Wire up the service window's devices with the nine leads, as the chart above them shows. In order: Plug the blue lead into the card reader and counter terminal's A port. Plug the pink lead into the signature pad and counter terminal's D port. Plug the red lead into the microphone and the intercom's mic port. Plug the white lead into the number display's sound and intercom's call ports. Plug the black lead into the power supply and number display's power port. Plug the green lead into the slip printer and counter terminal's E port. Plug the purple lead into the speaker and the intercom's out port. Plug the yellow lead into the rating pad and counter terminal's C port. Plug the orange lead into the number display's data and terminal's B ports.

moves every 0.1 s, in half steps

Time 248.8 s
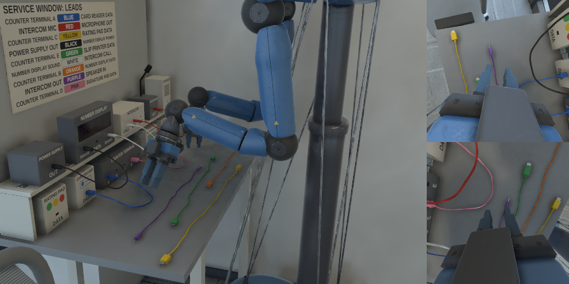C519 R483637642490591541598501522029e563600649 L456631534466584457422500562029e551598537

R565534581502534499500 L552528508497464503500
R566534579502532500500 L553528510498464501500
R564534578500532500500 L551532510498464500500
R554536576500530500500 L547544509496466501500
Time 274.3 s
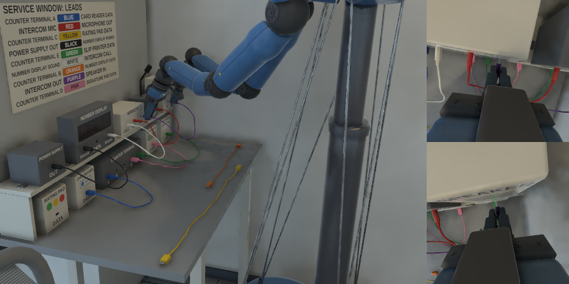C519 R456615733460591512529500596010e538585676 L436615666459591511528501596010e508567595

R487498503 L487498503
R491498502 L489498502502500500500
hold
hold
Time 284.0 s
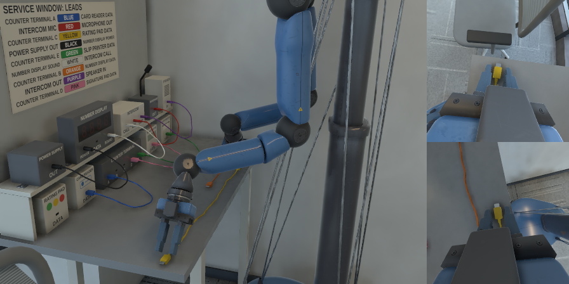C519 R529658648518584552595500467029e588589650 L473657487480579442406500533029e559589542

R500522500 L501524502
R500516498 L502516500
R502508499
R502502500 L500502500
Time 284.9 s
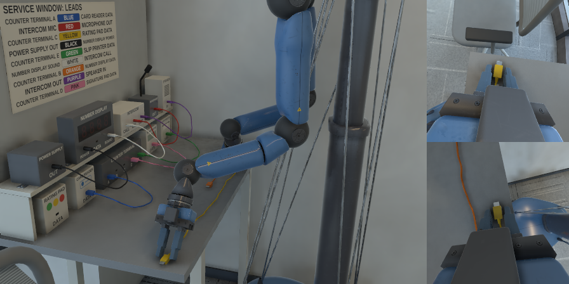C519 R529661648518584552595500467025e587589650 L474661488480579442406500533021e559589541

hold
hold
R500500502 L498500500
R500492502 L498492500
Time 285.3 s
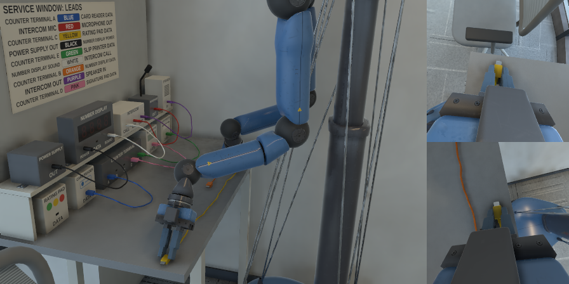C519 R529661648518584552595500467017e587589650 L473661488479579442406500533017e559589541

R500480502 L498480500
R500466500 L500466500
R502460500 L502460500
R502472500 L502472500
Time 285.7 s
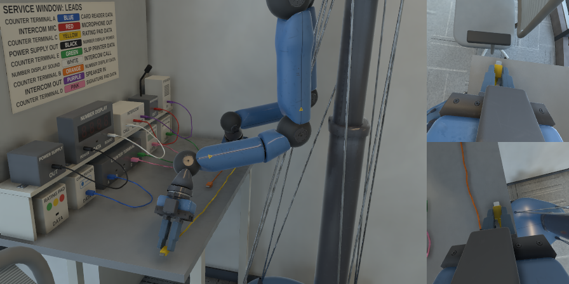C519 R529654648517584551595500467017e589589650 L473654488479579442406500533017e560589542

hold
hold
hold
hold
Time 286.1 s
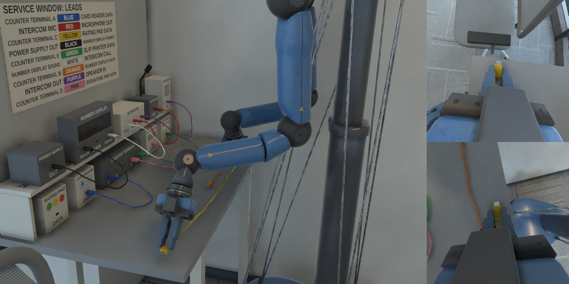C519 R529654648518584552595500467017e589589650 L473653488480579442406500533017e561589542

hold
R498500500
hold
hold
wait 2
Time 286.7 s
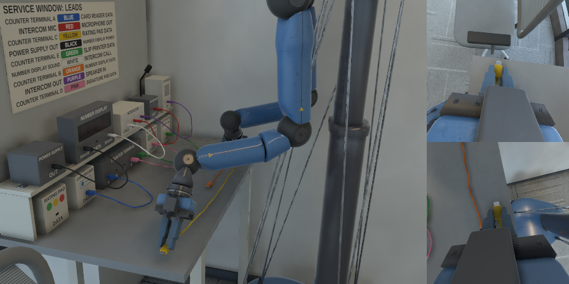C519 R528654648518584552595500467017e589589650 L473653488480579442406500533017e561589542

R499476498498498501500 L500476502
R493452494497492505500 L497452505500504500500
R478448487497482505500 L489448512502514499500
R465458482497474503500 L481456518502524499500
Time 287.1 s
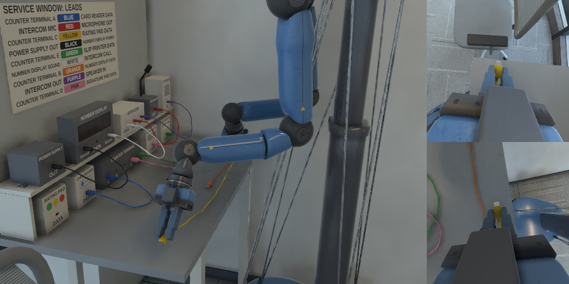C519 R526646646512585551597502474017e591588651 L472646489477579443407500538017e562589542

R456476477498470500500 L475476521502530499500
R454494477499468494500 L468494521502534499500
R452502477499466496500 L469502519505534497500
R450502478496464499500 L471502520505534497500
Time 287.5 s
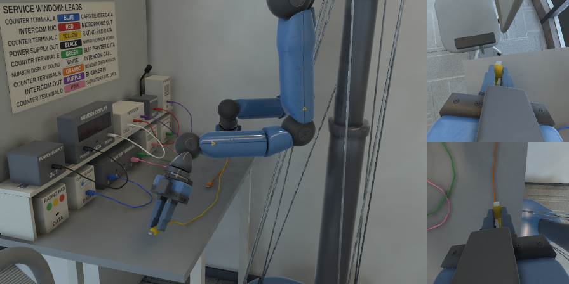C519 R516643641501586551600500498017e585589650 L466643494466581452419501559017e563589543

R452502479494464501500 L471502520504534499500
R456502477496464501500 L472502522502534499500
R454502477496464499500 L474502523503532497500
R452502477494464499500 L475502521503532497500
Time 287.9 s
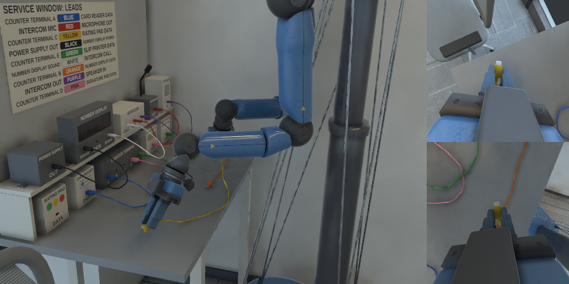C519 R505644636488587547597500525017e582590648 L460643499457583464437500577017e561589543

R454502475494464499500 L471502520503534497500
R454502475496464499500 L470502522503534497500
R454502475496466499500 L474502523503534497500
R454502477496466499500 L475502521503534497500
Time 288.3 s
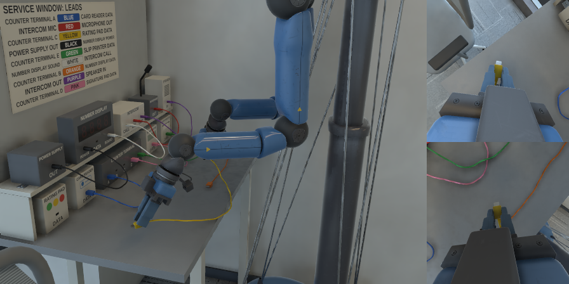C519 R495644631477589539586500550017e579590646 L454644503452585478458500591017e558590542

R454502477497464497500 L475500521501534496500
R454500475497464497500 L476502523501532494500
R457500474497464497500 L474502523501532494500
R456502476497464497500 L475502521501534496500
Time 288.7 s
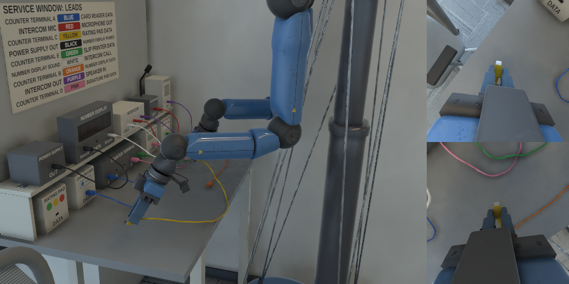C519 R485645626470591530570499572017e574590644 L448644508451587491482501598017e552590540

R456502476497464497500 L475502521501534496500
R456502476497464497500 L477502521501534496500
R456500476497466497500 L477500521501534496500
R452500477497466497500 L472500522499532496500
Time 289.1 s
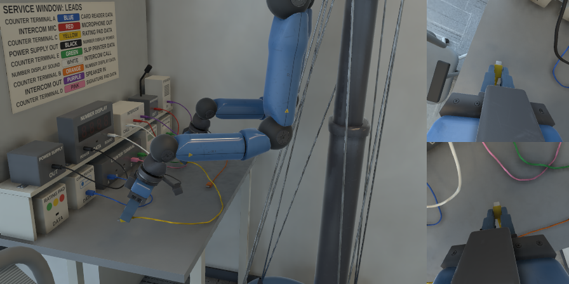C519 R475645620466592519548500588017e569590641 L443645513453588504509500600017e546590538

R436502483499468496500 L455502527499530496500
R419502494499472496500 L434502530501526496500
R406500509499482498500 L415500530500516498500
R401500520500492502500 L404502531500508500500
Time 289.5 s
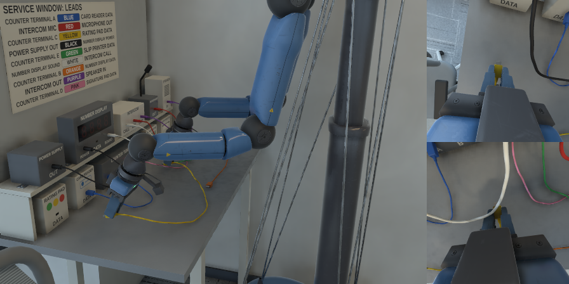C519 R459646619465593511529500596017e555587637 L429645519456589512527500596017e531588534

R400506526501498506500 L401506530501502504500
R403512529503500513500 L403510529503500513500
R409518528505500522500 L410518526505500522500
R420522525508500527500 L421524523509500525500
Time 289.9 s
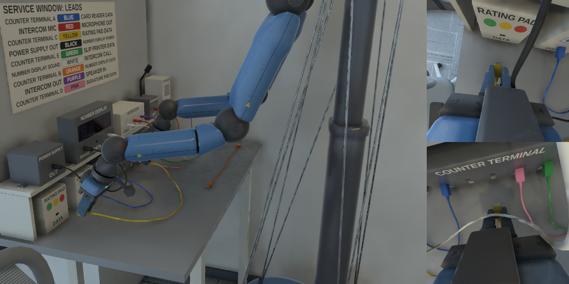C519 R437649625457590512528500596017e539582635 L407649526449585515529501596017e514582532

R441520517506500520500 L441520517506498520500
R458514511503500513500 L458512511503498513500
R473508508 L474508506
R482504506 L483504504
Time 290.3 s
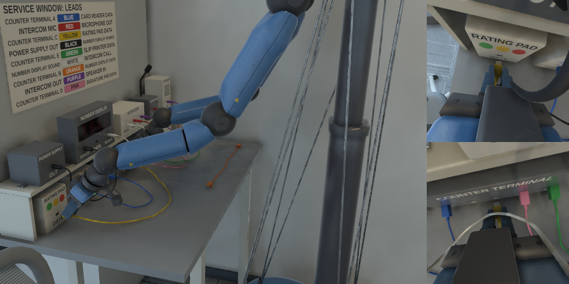C519 R427652628448584515528500596017e532578635 L397652529441579517528500596017e506578531

L491502502
R498500501
hold
L500498500
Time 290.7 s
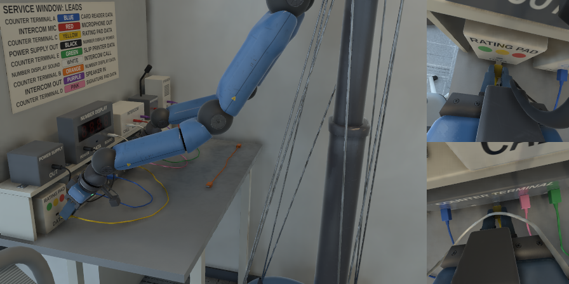C519 R425653629448584515528500596017e530577635 L396652529441579517528500596017e504577531

hold
hold
R498500500 L496498501
R494498501 L493498503
R491498502 L491500502
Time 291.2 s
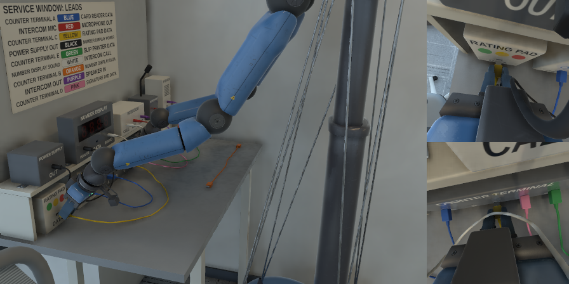C519 R425653629448584515528500596017e529577635 L395652529441579517528500596017e503577531

R489500502 L491502502
R487500503 L487500503
R480498506 L480498506
R472498508 L472498508
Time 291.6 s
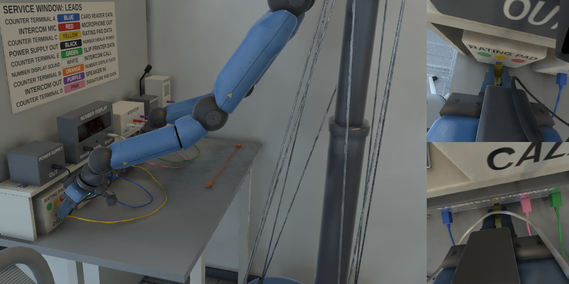C519 R423653629448584515528500596017e526575634 L394652530441579517528500596017e500575531

R463498510 L465500510
R465500508 L467500509
R474498506 L476498505
R487498501 L490498500
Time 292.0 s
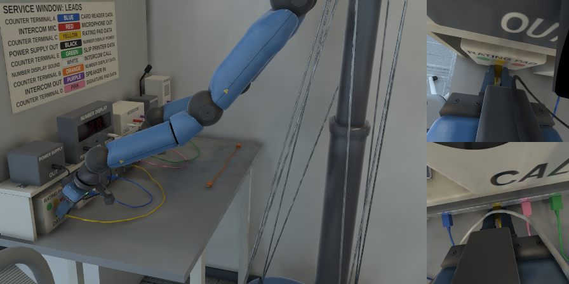C519 R422653629450585515528500596017e522572634 L392652530442580517528500596017e496572531

R500498498 L502498499
R502498499 L504498499
hold
L500498500
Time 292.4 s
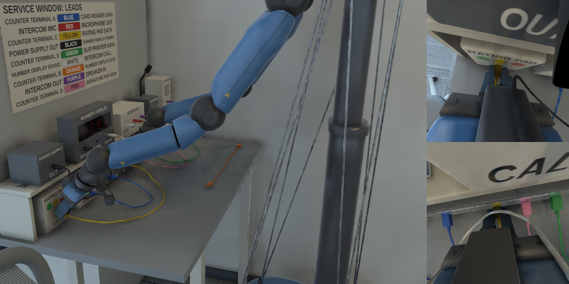C519 R422653629448584515528500596017e526575635 L392652530441579517528500596017e499575531

hold
R500498500500500500512 L500498500500500500512
hold
hold
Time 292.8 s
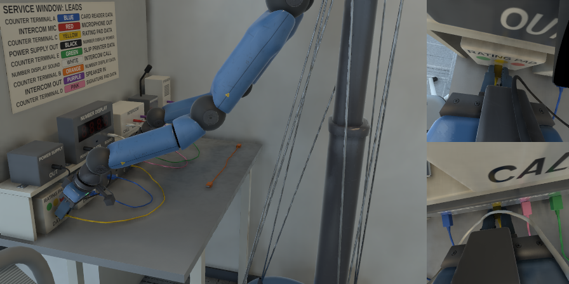C519 R422653629448584515528500596017e526575635 L392652530441579517528500596017e500574531

hold
hold
hold
hold
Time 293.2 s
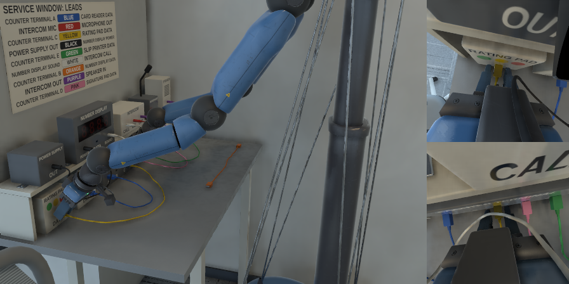C519 R422653629448584515528500596029e526575634 L392652530441579517528500596029e500575531

hold
R517480496 L517480496
R542460489 L542460489
R570466481 L572466480
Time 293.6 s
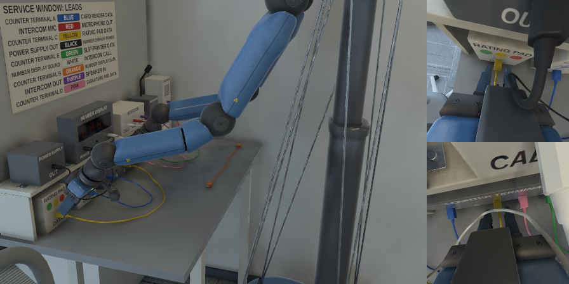C519 R427647628448584515528500596029e532579635 L398647528441579517528500596029e507579532

R592482474 L593482472
R603494471 L603494471
R603500471 L603500471
R601502472500502500500 L600504474
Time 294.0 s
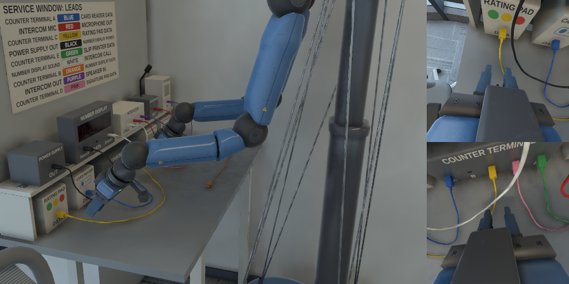C519 R450646621448584515528500596029e553587637 L420646522441579517528500596029e528587533

R601504478500504500500 L601504480500496500500
R602504501500512500500 L601502497500488498500
R600502527500520500500 L598502519500480498500
R584502552500528500500 L582502544499472496500
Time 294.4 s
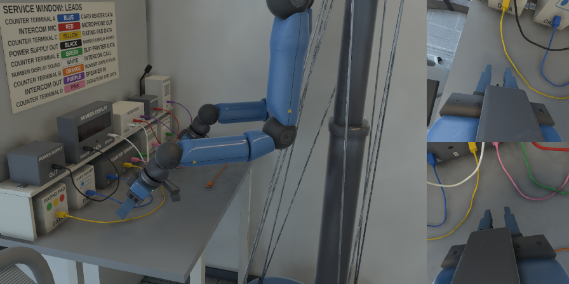C519 R471646623450584521539500592029e572590642 L442646523440580510517500599029e550590539

R567504573500534498500 L564504562499466496500
R557504581500536498500 L552504569499464496500
R551504582500538498500 L547506570501464494500
R549504581500538498500 L547504570501464494500
